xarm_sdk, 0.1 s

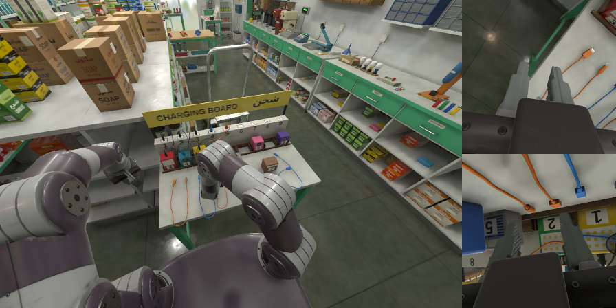R 509 -87 57, 74 -27 -62, 30 95 -5, 50. L 472 273 234, 29 15 -95, 45 -89 0, 26. Base. Camera 17 -21 780, 64 -19 -74, -29 -96 0
right.set_servo_cartesian([508.7, -86.8, 57.3, -175.5, 51.8, 165.8])
right.set_gripper_position(449)
left.set_servo_cartesian([472.3, 273.5, 233.6, -179.7, -19.0, 27.0])
left.set_gripper_position(233)
base.move(0.0, 0.0, 0.0)

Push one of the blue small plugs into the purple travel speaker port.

right.set_servo_cartesian([536.0, -57.2, 52.0, -178.4, 57.7, 177.4])
left.set_servo_cartesian([472.7, 273.5, 233.4, -179.7, -19.0, 27.0])
base.move(-0.1, 0.0, 0.0)
